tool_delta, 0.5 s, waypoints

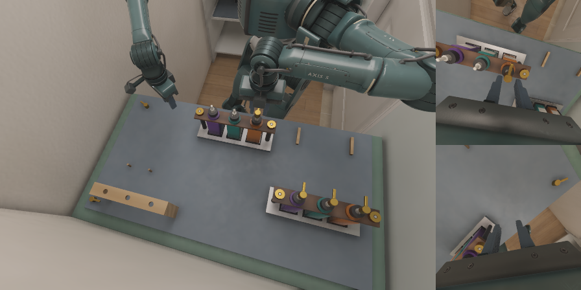R -226 610 435, 0 100 -1, -68 0 73, 33. L 72 561 352, 0 100 0, 97 0 -23, 27. Base. Camera 783, -8 91 40, 100 9 0

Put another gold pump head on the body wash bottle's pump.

R520570528500500427500 L435522477 B500500500
